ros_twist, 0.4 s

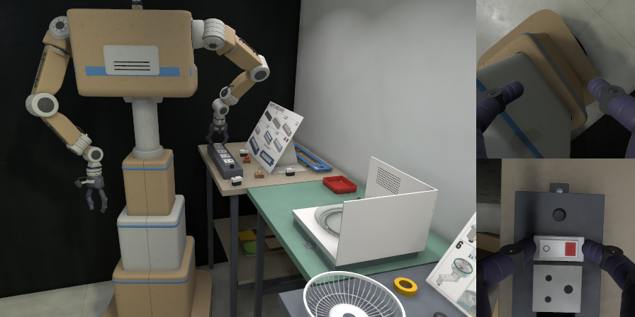R 361 -274 922, 39 10 -92, 25 -97 0, 37, tips 0 -25 145, 0 29 146. L -56 225 757, -18 -2 -98, 53 84 -11, 58, tips 0 38 146, 0 -37 147. Base. Camera -1364 -357 1454, 94 -2 -34, -1 -100 1

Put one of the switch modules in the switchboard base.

right_twist: {linear: {x: -0.002, y: 0.000, z: -0.021}, angular: {x: 0.00, y: 0.00, z: 0.00}}
right_gripper: {position: 0.023}
right_thumb: {thumb_x: 0.000, thumb_y: 0.000, thumb_z: 0.000}
right_index: {index_x: 0.000, index_y: 0.000, index_z: 0.000}
left_twist: {linear: {x: -0.002, y: 0.001, z: 0.000}, angular: {x: 0.00, y: 0.00, z: 0.00}}
left_gripper: {position: 0.059}
left_thumb: {thumb_x: 0.000, thumb_y: 0.000, thumb_z: 0.000}
left_index: {index_x: 0.000, index_y: 0.000, index_z: 0.000}
cmd_vel: {linear: {x: 0.000, y: 0.000}, angular: {z: 0.000}}
